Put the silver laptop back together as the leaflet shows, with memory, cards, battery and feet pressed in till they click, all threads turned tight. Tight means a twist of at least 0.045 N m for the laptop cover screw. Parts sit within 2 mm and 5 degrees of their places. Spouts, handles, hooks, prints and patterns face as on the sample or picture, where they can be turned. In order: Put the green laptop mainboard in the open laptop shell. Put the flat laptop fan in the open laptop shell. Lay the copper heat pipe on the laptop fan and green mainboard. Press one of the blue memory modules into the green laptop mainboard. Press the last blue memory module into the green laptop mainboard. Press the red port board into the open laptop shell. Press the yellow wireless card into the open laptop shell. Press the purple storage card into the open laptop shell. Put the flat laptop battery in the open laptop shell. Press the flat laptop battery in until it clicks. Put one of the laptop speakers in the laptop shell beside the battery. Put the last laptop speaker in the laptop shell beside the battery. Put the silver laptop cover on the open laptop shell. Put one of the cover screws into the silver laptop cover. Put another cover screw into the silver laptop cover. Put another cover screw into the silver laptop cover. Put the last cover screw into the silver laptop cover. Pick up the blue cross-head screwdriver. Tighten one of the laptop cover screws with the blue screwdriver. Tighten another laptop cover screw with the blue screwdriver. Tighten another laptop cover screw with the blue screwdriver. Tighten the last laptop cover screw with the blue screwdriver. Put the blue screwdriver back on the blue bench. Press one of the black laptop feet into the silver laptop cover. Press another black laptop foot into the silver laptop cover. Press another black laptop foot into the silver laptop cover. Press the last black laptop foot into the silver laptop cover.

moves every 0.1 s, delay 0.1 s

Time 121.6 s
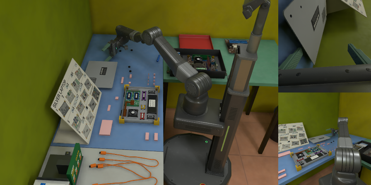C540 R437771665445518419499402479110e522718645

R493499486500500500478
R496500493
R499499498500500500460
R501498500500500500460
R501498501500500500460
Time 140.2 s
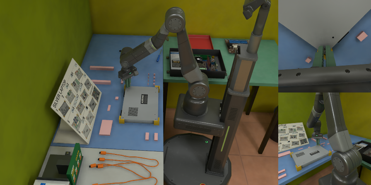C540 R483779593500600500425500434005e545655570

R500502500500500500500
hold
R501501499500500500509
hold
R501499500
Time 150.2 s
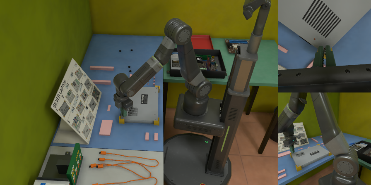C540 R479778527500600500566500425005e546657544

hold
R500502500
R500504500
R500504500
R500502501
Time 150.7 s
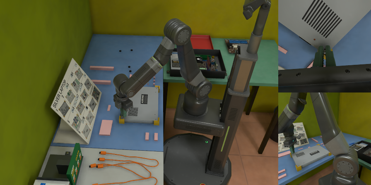C540 R479779527500600500566500425005e545657544

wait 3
R501500500
hold
R501501501
R501501501
R501502501
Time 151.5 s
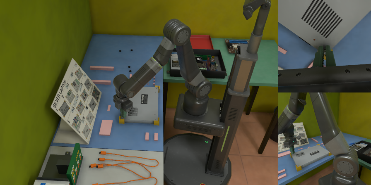C540 R479780527500600500566500425005e544658544

hold
hold
hold
R501500501500500500510
R501500501500500500505
R501498501
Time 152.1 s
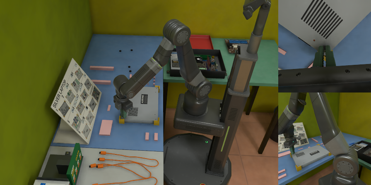C540 R479780527500600500566500425005e544658544

R501494500
R501491500499500500503
R500490501
R500492501
hold
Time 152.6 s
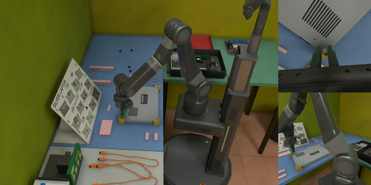C540 R479778527500600499566499425018e546657545

hold
hold
R503496506500499500500
R506493513500497500500
R512494528500493500500
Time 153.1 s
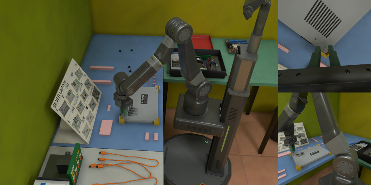C540 R480776529500600499567499426018e547656545

R518497540500489500500
R521499548500487500500
R522499549500487501500
R522500549500487501500
R522500549501487500500
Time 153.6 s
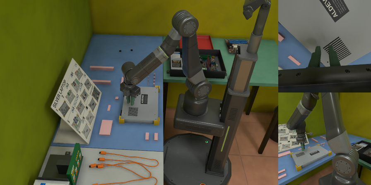C540 R489775551500600499581499441018e554652555

R522500549501487500500
R522499549501487500500
R521499549501487500500
R521500549501486500500
R521500549500486500500
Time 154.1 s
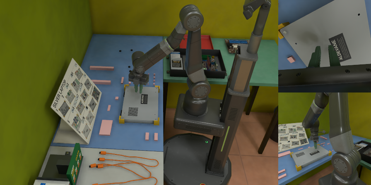C540 R501775577500600499593500463018e563649564

R521500549500487500500
R521500549501487500500
R521500548501487500500
R519505543501488499500
R515511535501491499500
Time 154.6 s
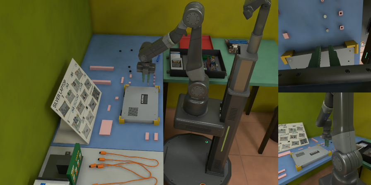C540 R512775602500600499599500487018e567648571

R508514521501494500500
R503513509
R501508502
R501503500
hold
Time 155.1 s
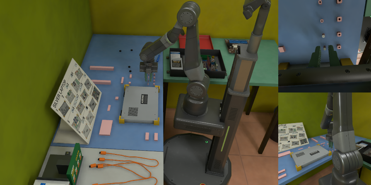C540 R515781610500600499600500494018e561650576

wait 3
R500500499
hold
R500500499
hold
hold
R500504500
R500507499
R500508499
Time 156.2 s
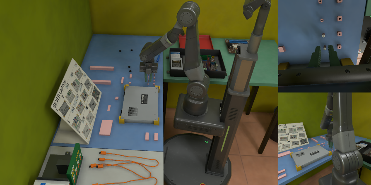C540 R515782610500600500600500494018e561650576

R500506500
R501504500
hold
hold
R500499500500500500497
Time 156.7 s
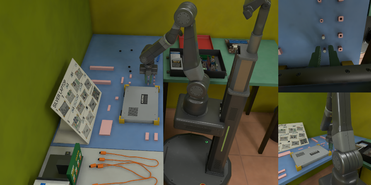C540 R515785610500600500600500494018e558651577

R500499500500500500496
hold
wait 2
R500500499500500500497
hold
R501500500500500500497
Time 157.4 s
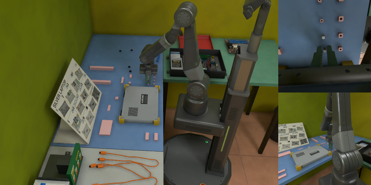C540 R515785610500600500600500494011e558651577

hold
R501499500500500500497
hold
hold
R500499500501500500509
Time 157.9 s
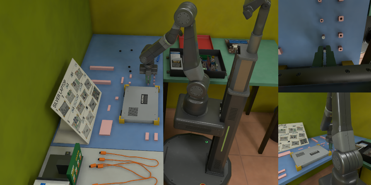C540 R515785610500600499600500494006e558651577

hold
R500497500500500500500
R500494500
R501488500
R501483497500499500500
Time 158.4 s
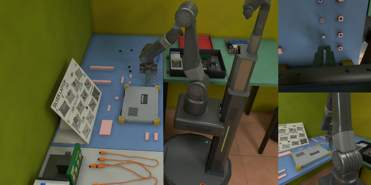C540 R515783610500600500600500494006e559651576

R502480482500496500500
R503481466500491500500
R505488454500488500500
R505496449500487500500
R505500447499486500500
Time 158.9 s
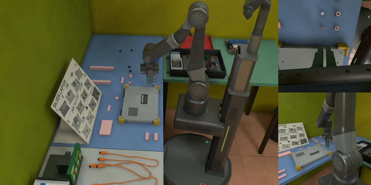C540 R517775595500600501600500507006e571648569

R506500446499486500500
R506500446499486500500
R505501446499486500500
R505501447499485500500
R505500447499485500500
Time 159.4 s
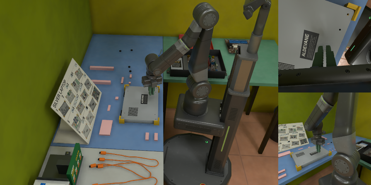C540 R519775566500600501595500533006e580647565

R505500446499486500500
R504500446499486499500
R504500446499486499500
R505500447499486500500
R505501453499488500500
